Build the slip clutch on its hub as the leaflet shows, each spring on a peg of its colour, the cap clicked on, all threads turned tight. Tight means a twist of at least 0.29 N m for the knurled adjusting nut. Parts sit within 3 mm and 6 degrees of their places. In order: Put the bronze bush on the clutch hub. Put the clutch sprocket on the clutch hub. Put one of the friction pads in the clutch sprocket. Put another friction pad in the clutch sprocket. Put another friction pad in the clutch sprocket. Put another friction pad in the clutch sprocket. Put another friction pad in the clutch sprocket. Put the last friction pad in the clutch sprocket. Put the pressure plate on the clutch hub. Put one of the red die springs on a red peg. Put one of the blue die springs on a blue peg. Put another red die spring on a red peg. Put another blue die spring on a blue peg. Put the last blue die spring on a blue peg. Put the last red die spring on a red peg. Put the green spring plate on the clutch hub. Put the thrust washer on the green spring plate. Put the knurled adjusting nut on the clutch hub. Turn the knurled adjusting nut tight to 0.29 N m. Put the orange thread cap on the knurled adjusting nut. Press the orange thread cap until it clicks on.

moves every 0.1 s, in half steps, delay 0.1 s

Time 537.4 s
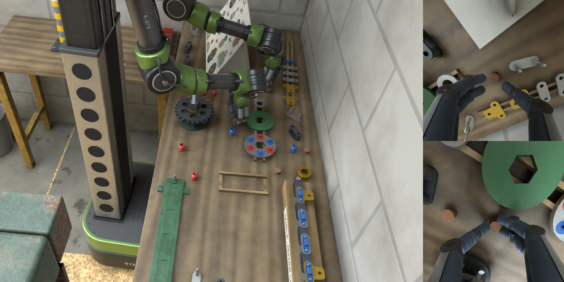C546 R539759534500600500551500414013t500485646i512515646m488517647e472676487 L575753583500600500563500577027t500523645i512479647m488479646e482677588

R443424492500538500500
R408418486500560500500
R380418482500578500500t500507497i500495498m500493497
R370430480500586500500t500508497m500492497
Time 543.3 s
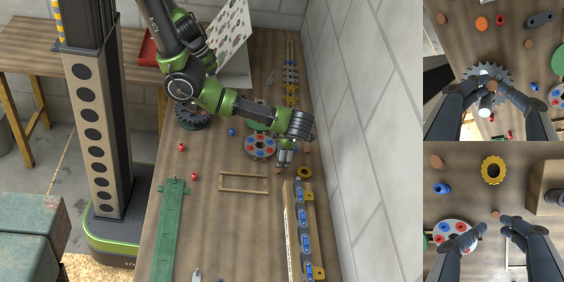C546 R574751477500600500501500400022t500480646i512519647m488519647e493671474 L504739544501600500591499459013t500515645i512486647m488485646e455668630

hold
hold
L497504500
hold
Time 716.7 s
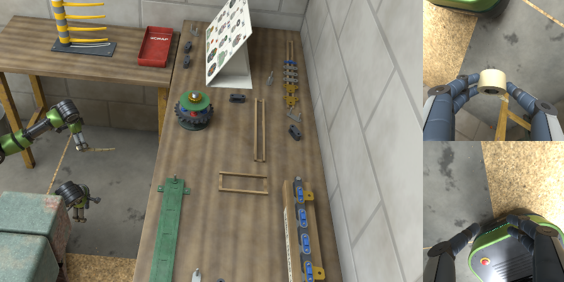C546 R393872493500600500489500401045t500468646i512530646m488531647e327825419 L375858576520596482464524590040t500527645i512469646m488471646e298825529

R498552501e500554500 L499550498e500554500
R498552501e500554500 L497550499e500554500
R498552501e500554500 L498550501e500554500
R499550498e500554500 L498550501e500554500
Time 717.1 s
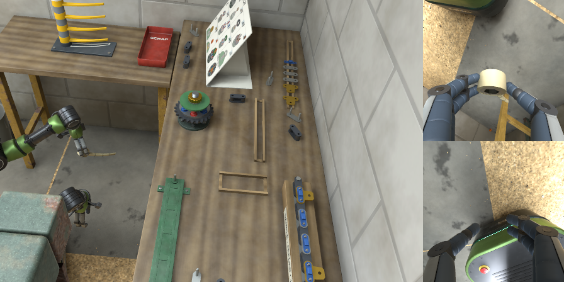C546 R393880493500600500489500401045t500468646i512530646m488531647e327834419 L375867576520596482464524590040t500527645i512469646m488471646e298834529

R499554498e500554500 L500554500e500554500
R499552498e500554500 L499552498e500554500
R500552500e500554500 L499552498e500554500
R500552500e500554500 L499550498e500554500
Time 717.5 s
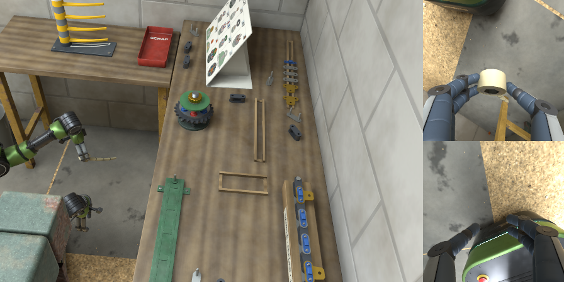C546 R393889493500600500489500401045t500468646i512530646m488531647e327842419 L375876576520596482464524590040t500527645i512469646m488471646e298843529

R500554500e500554500 L500552500e500554500
R500552500e500554500 L500550500e500554500
R500552500e500554500 L500550500e500554500
R500552500e500554500 L498552501e500554500
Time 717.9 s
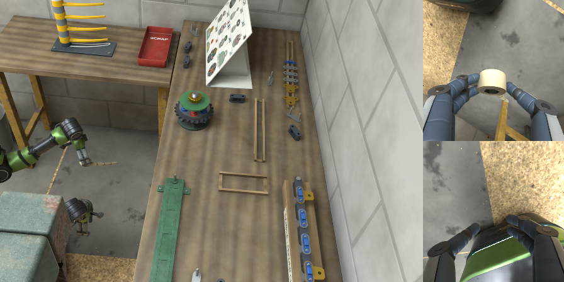C546 R393898493500600500489500401045t500468646i512530646m488531647e327851419 L375884576520596482464524590040t500527645i512469646m488471646e298852529

R499552498e500554500 L497552499e500554500
R499552498e500554500 L497552499e500554500
R499552498e500554500 L499550498e500554500
R500552500e500554500 L500550500e500554500
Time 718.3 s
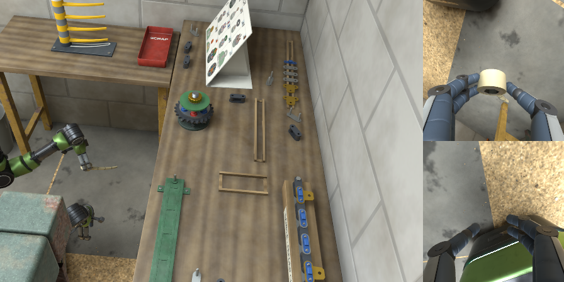C546 R393906493500600500489500401045t500468646i512530646m488531647e327860419 L375893576520596482464524590040t500527645i512469646m488471646e298860529

R498554501e500554500 L500552500e500554500
R498552501e500554500 L500552500e500554500
R500550500e500554500 L500550500e501554502
R500546500e500554500 L500544500e503554501
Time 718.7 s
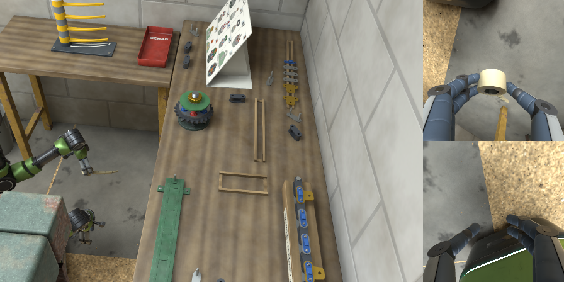C546 R393915493500600500489500401045t500468646i512530646m488531647e327869419 L375902576520596482464524590040t500527645i512469646m488471646e298869529

R500540500e501554502 L500538500e504554502
R500530500e500542500 L500530500e503542501
R500522500e500530500 L500520500e501530502
L500510500
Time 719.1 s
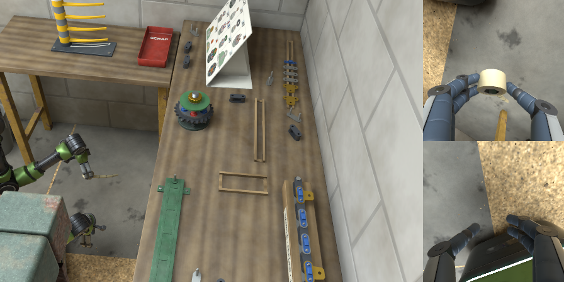C546 R393921493500600500489500401045t500468646i512530646m488531647e327876419 L375908576520596482464524590040t500527645i512469646m488471646e299876529

hold
hold
hold
B501500499
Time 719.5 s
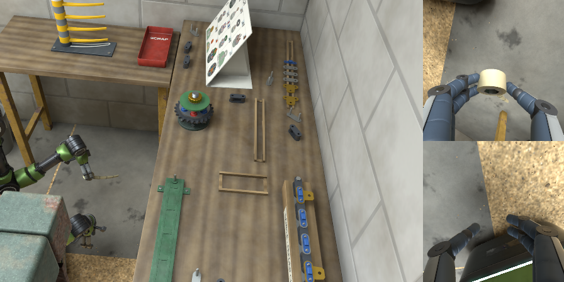C546 R393923493500600500489500401045t500468646i512530646m488531647e327877419 L375909576520596482464524590040t500527645i512469646m488471646e299877529

B508502494
B519505484
B532508472
L500502500 B543510462
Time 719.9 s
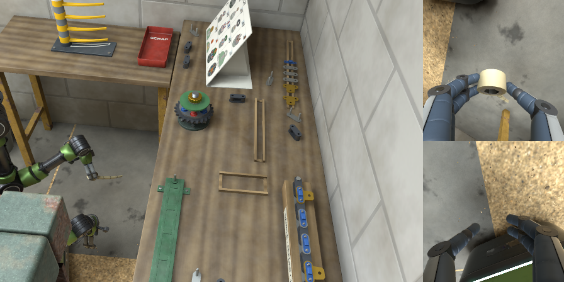C546 R400922493501600500484500401045t500468646i512530646m488531647e331877422 L385909576520596481468524591040t500527645i512469646m488471646e307877533

L500502500501500502500 B553512455
B560514449
L500500500 B564514446
B564514444
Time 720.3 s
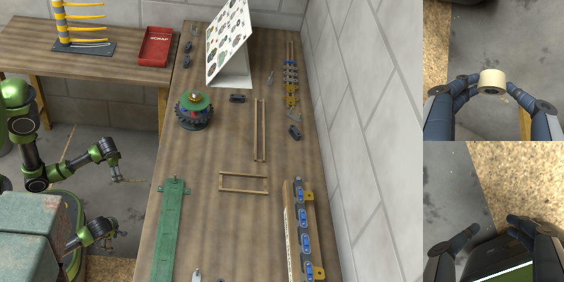C546 R424923490500600500470500405045t500468646i512530646m488531647e345877429 L421909574516596479481524595040t500527645i512469646m488471646e337877543

B562513446
B558513449
B551512456
B542510464
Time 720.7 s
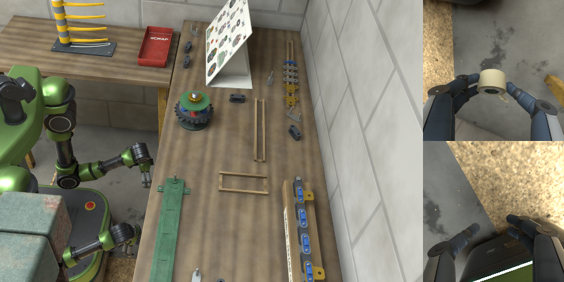C546 R447923483500600500456500410045t500468646i512530646m488531647e360877435 L457909567513596477495524597040t500527645i512469646m488471646e370877548

B530507473
B518504484
B508502494
B508505500
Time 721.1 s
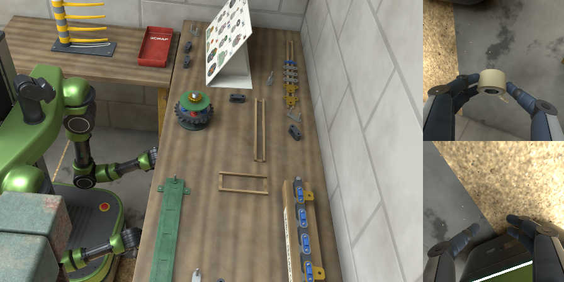C546 R455923480500600500452500412045t500468646i512530646m488531647e366877436 L470909563512596476501524597040t500527645i512469646m488471646e382877549

B517511501
R500502500 Lt500478493m500525491 B530518500
B540524499
B548529499
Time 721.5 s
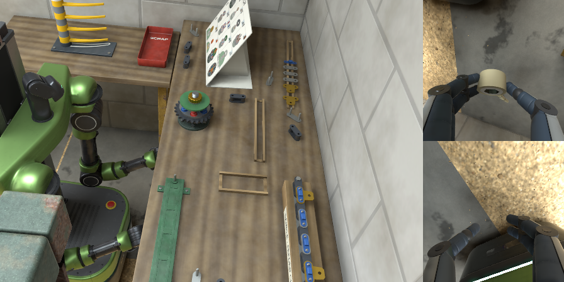C546 R467923485500600500452500412045t500468646i512530646m488531647e377877442 L481909568512596476501524597040t500527645i512470646m488471646e393877554

B553532500
B556534500
B556535500
B555534500
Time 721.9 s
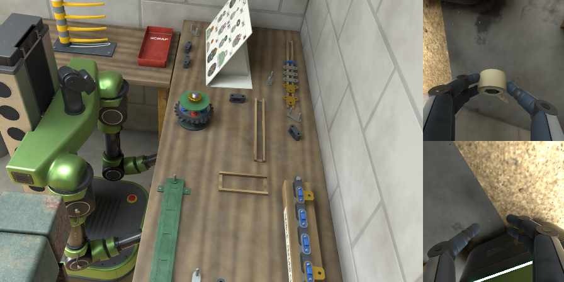C546 R488923495500600500452500412045t500468646i512530646m488531647e395877450 L502909578512596476501524597040t500528645i512470646m488471646e411877563

B551531500
B546527499
B538523499
B530517501
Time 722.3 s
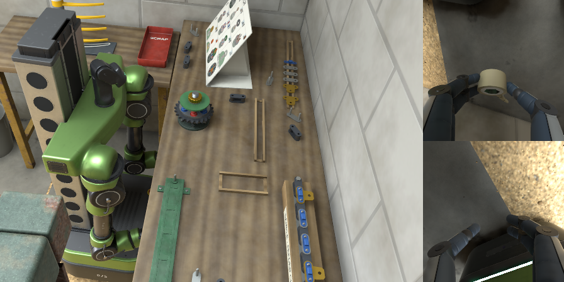C546 R511922507501600499452500412045t500468646i512530646m488531647e422877463 L526909590512596476501524597040t500528645i512470646m488471646e438877576

B519509500
hold
hold
hold
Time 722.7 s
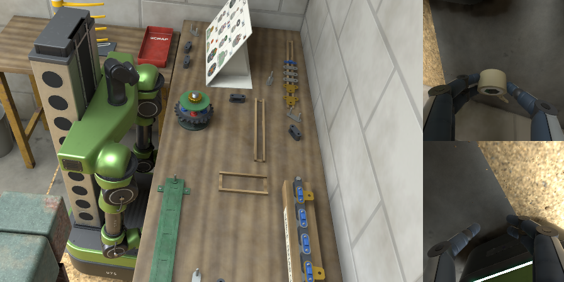C546 R517923508500600500452500413045t500468646i512530646m488531647e427877465 L531909591512596476501524597040t500528645i512470646m488471646e443877577

hold
hold
hold
L500498503
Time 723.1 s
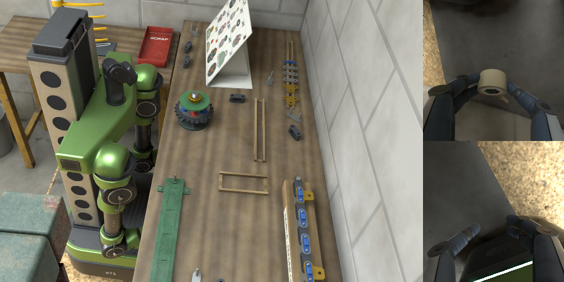C546 R516923508500600500452500413045t500468646i512530646m488531647e427877465 L531909591512596476501524597040t500528645i512470646m488471646e443877577

L509502512
L521508526501500498500
L535516544504502498500
L547522558505502496500
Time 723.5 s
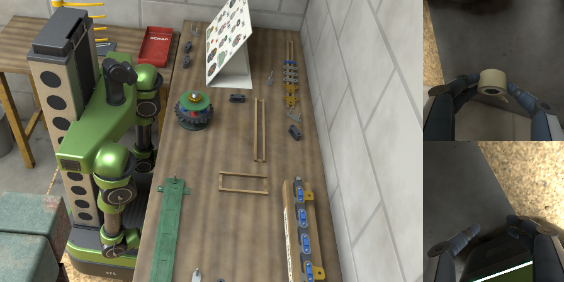C546 R516923508500600500452500413045t500468646i512530646m488531647e427877465 L534911594512597477501523597040t500528645i512470646m488471646e445877578

L555528569507502498500
L564530578507502498500
L567532583508502496500
L568534586508502496500
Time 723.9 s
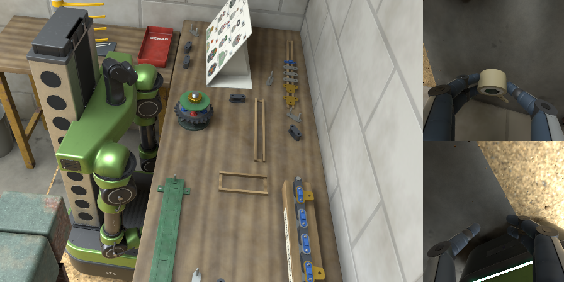C546 R516923508500600500452500413045t500468646i512530646m488531647e427877465 L543916606513597480503520598040t500528645i512470646m488471646e455877579

L568534586508502496500
L568534586508502496500
L568532586508502496500
L569532585508502496500
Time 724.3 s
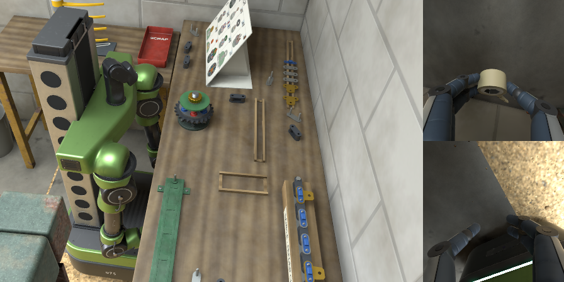C546 R516923508500600500452500413045t500468646i512530646m488531647e427877465 L553921619514598483504517598040t500528645i512470646m488471646e463877583

L569532585508502496500
L566532582508502496500
L561528576508502496500
L554524568
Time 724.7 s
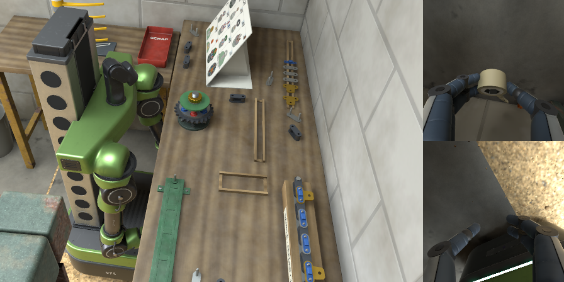C546 R516923508500600500452500413045t500468646i512530646m488531647e427877465 L566928634515598487506513599040t500528645i512470646m488471646e477873590

L545518554505502496500
L531514541
L519508524
hold
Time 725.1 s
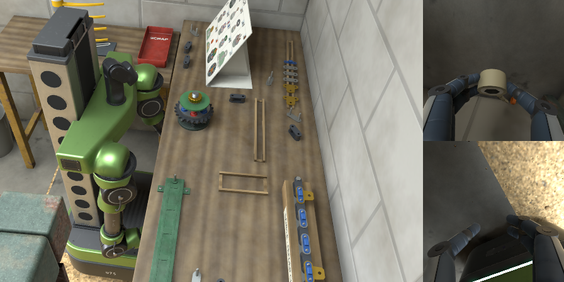C546 R516923508500600500452500413045t500468646i512530646m488531647e427877465 L572931642516598488507511599040t500528645i512470646m488471646e484870594

hold
hold
L500496500501500498500
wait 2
L505494514507510500500
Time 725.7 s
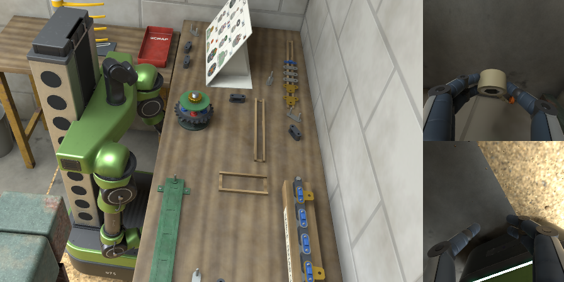C546 R516923508500600500452500413045t500468646i512530646m488531647e427877465 L572931642517598489507510599040t500528645i512470646m488471646e484870594

L508494529514520501500
L512492544522528501500
L513492550524534501500
L513492552526536502500
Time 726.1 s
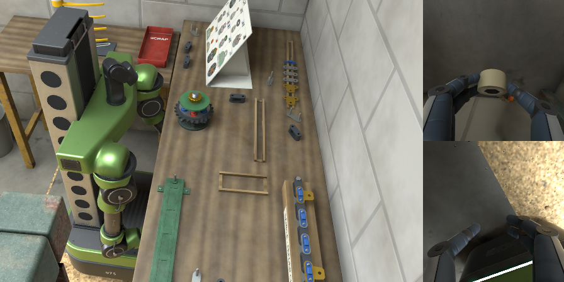C546 R516923508500600500452500413045t500468646i512530646m488531647e427877465 L574931647515599495517503598040t500528645i512470646m488471646e485869595

L513492552526538502500
L515492554526538502500
L515492554526538505500
L515492554526536505500
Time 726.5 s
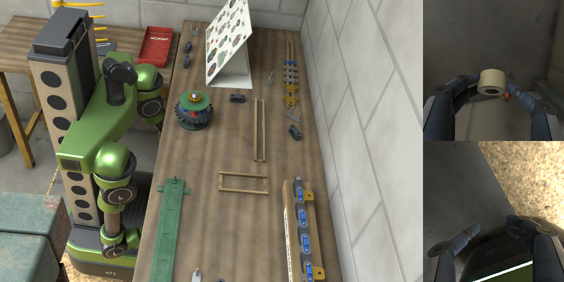C546 R516923508500600500452500413045t500468646i512530646m488531647e427877465 L576930656513599506538490592040t500528645i512470646m488471646e486869597

L515492554525536506500
L513492552526536509500
L515494554526536509500
L517502553523534510500
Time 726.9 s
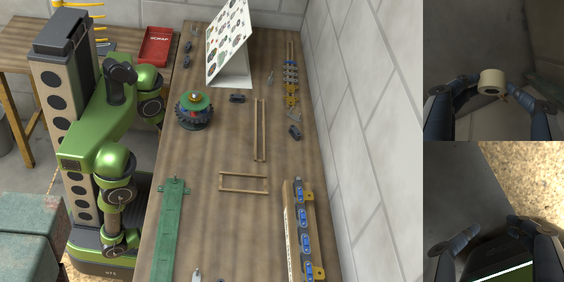C546 R516923508500600500452500413045t500468646i512530646m488531647e427877465 L578929665511598517556480580040t500528645i512470646m488471646e488867600

L521512548521532508500
L523524535515522506500
L523530522
L519532512504506501500
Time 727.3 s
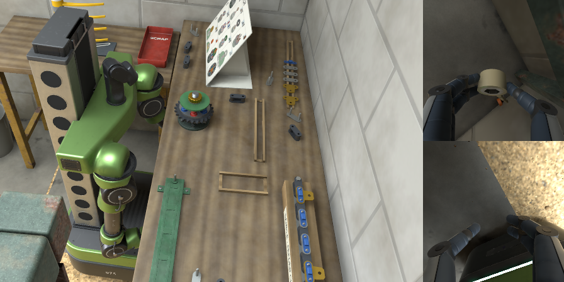C546 R516923508500600500452500413045t500468646i512530646m488531647e427877465 L582932673510596526570475567040t500528645i512470646m488471646e492864603

L515528506
L510518503
hold
hold
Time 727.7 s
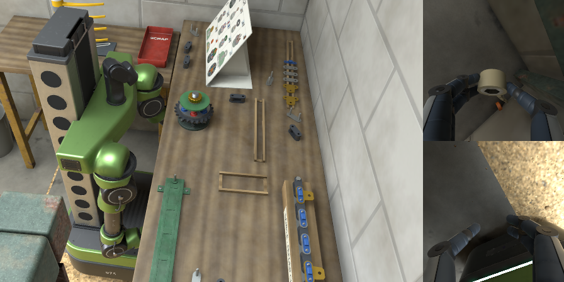C546 R516923508500600500452500413045t500468646i512530646m488531647e427877465 L584937674510596527571474566040t500528645i512470646m488471646e495861605

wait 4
L500494500
hold
hold
hold
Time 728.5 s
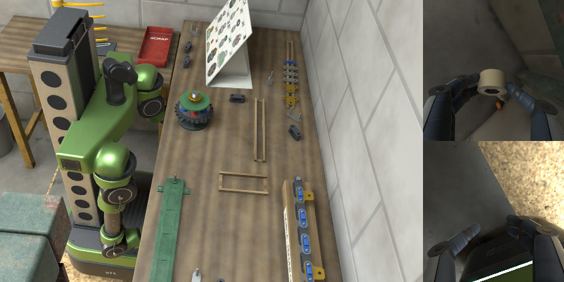C546 R516923508500600500452500413045t500468646i512530646m488531647e427877465 L584937674510596527571474566040t500528645i512470646m488471646e496861605

L498496499503506500500
L498496499506510499500
L498496499508516499500
L500496497510516497500
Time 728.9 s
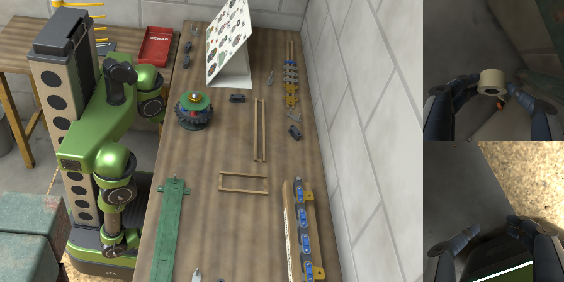C546 R516923508500600500452500413045t500468646i512530646m488531647e427877465 L584937674511595528574473562040t500528645i512470646m488471646e494862605

L498498493510518497500
L497498490510516497500
L497496488507512498500
L496498482
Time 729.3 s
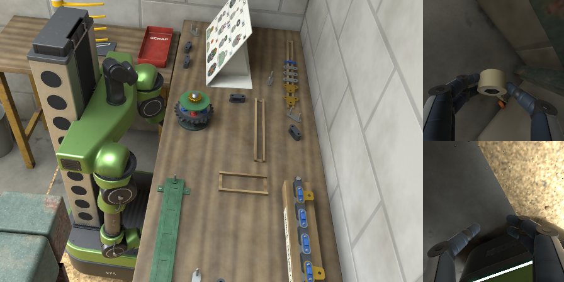C546 R516923508500600500452500413045t500468646i512530646m488531647e427877465 L584937673515594532579469554040t500528645i512470646m488471646e491865603

L497496480
L496496482
L496496482
L498496483
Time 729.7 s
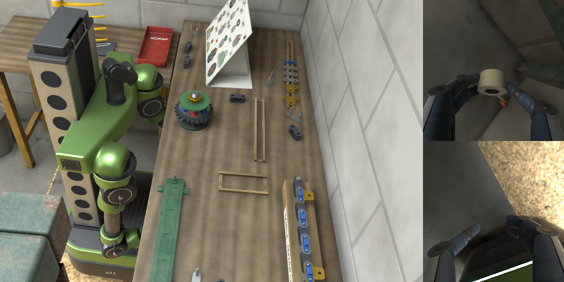C546 R516923508500600500452500413045t500468646i512530646m488531647e427877465 L583937670516593532579468553040t500528645i512470646m488471646e489866601

L498496483
L498496483
hold
hold
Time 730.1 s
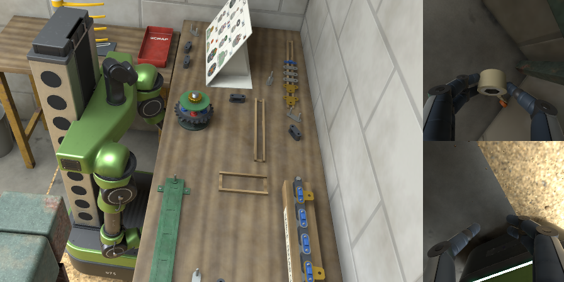C546 R516923508500600500452500413045t500468646i512530646m488531647e427877465 L583937667516593532579469553040t500528645i512470646m488471646e488867599

hold
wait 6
L496494502
L495492504
L492490504
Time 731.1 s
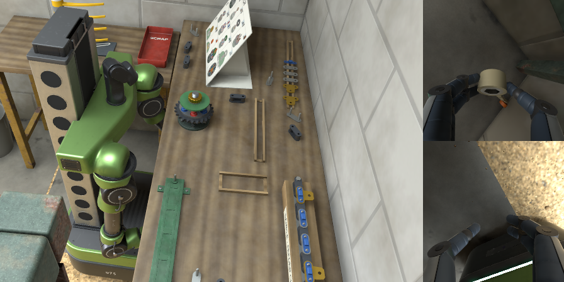C546 R516923508500600500452500413045t500468646i512530646m488531647e427877465 L583937667516593532579468553040t500528645i512470646m488471646e488867599

L493488502
L494488495
L495486486
L498486479
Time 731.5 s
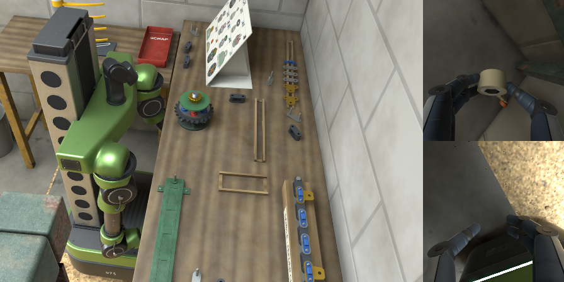C546 R516923508500600500452500413045t500468646i512530646m488531647e427877465 L582935667516593532579468553040t500528645i512470646m488471646e486868598

L496484475
L498482473
L498484473
L500488480
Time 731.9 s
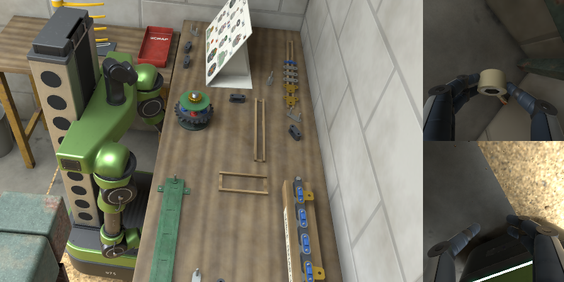C546 R516923508500600500452500413045t500468646i512530646m488531647e427877465 L581933663516593532579468553040t500528645i512470646m488471646e484870596

hold
hold
hold
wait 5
L504494515499500502500
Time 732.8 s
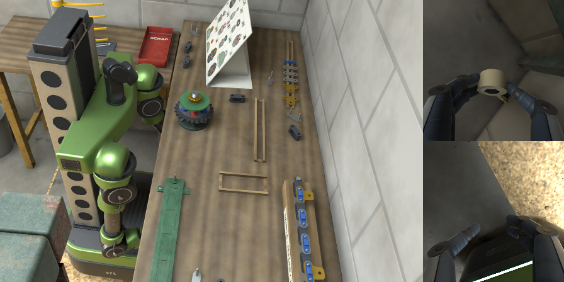C546 R516923508500600500452500413045t500468646i512530646m488531647e427877465 L581933662516593532579468553040t500528645i512470646m488471646e483870595

L508494529496498505500
L512496537
L512504534495498504500
L508514523495498504500
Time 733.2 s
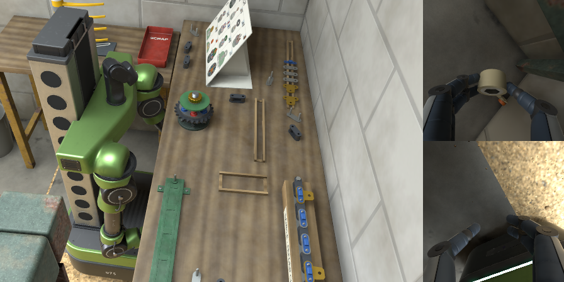C546 R516923508500600500452500413045t500468646i512530646m488531647e427877465 L583933666513594531579471554040t500528645i512470646m488471646e488867599

L506522512
L503526500496498502500
L503524492497498500500
L501516486496498499500
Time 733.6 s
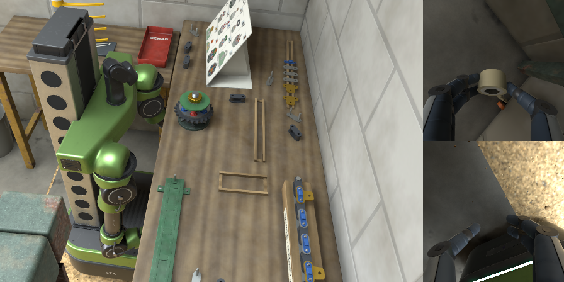C546 R516923508500600500452500413045t500468646i512530646m488531647e427877465 L584937667512595528579474555040t500528645i512470646m488471646e491865601

L502506481494498501500
L500498480492498501500
L502496481489496502500
L500496480485496504500
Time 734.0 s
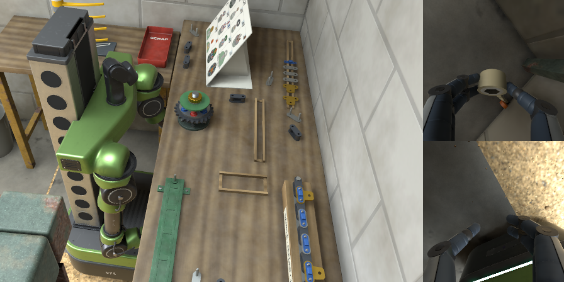C546 R516923508500600500452500413045t500468646i512530646m488531647e427877465 L584938664511596525578477557040t500528645i512470646m488471646e491865601

L501498478481494506500
L502496474478494506500
L502496474476494505500
L500496470475492506500
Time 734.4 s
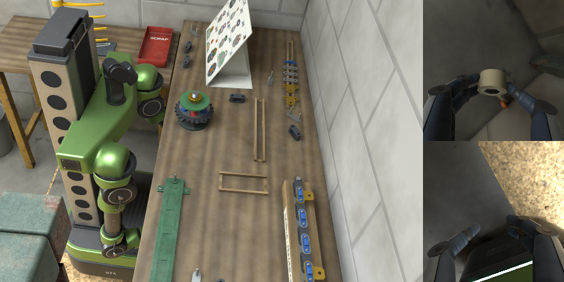C546 R516923508500600500452500413045t500468646i512530646m488531647e427877465 L584938660507599514577486562040t500528645i512470646m488471646e493864602

L500496470475492506500
L500496470474492508500
L500496470474492508500
L497498470476492509500
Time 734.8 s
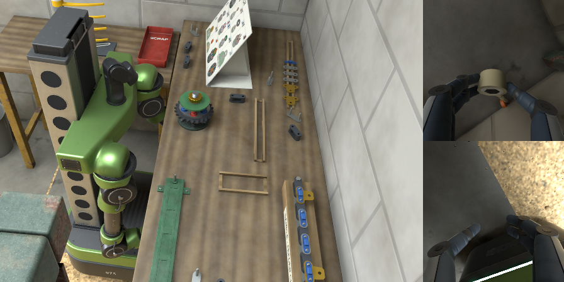C546 R516923508500600500452500413045t500468646i512530646m488531647e427877465 L584939655503600500574498567040t500528645i512470646m488471646e496862603

L500498470476490509500
L498498469477492508500
L497498468477492508500
L497498465480494507500
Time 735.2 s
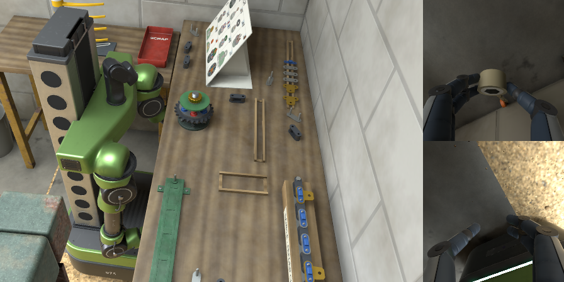C546 R516923508500600500452500413045t500468646i512530646m488531647e427877465 L584939650498599486571511570040t500528645i512470646m488471646e499859605

L496500462480496507500
L495500461482498507500
L493500462484500505500
L495498474
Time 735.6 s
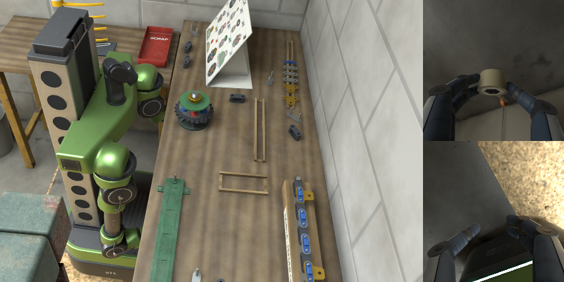C546 R516923508500600500452500413045t500468646i512530646m488531647e427877465 L583939644495597476569521569040t500528645i512470646m488471646e500858605

hold
hold
hold
hold
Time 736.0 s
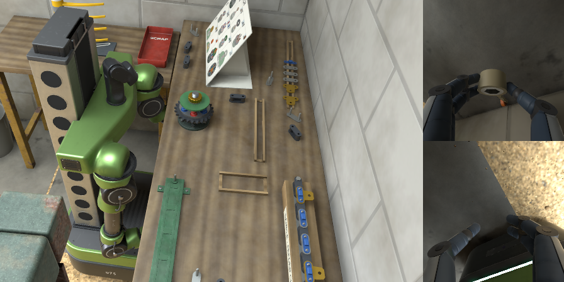C546 R516923508500600500452500413045t500468646i512530646m488531647e427877465 L583939642494596474569523569040t500528645i512470646m488471646e500859605

L498498486496500499500
L499500472492502501500
L497502460489502502500
L497502455488502503500
L495502454486502505500
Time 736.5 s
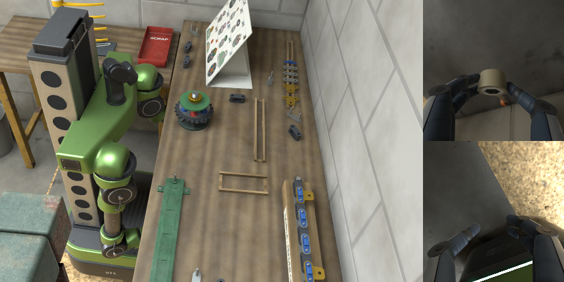C546 R516923508500600500452500413045t500468646i512530646m488531647e427877465 L582940638493595471569526567040t500528645i512470646m488471646e500859604

L495500454486502505500
L497500455488502506500
L495500454488504506500
L495498454491506506500
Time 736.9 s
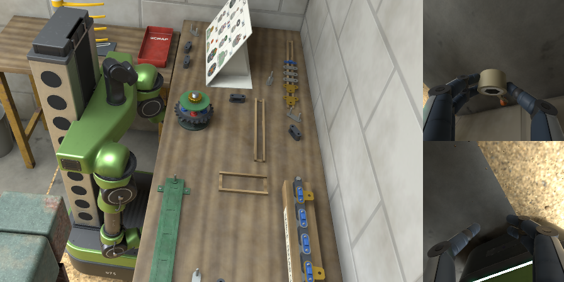C546 R516923508500600500452500413045t500468646i512530646m488531647e427877465 L582941631490593464569532565040t500528645i512470646m488471646e500859603

L497496455491508506500
L498496453494508505500
L498494453494508505500
L496494452495508506500
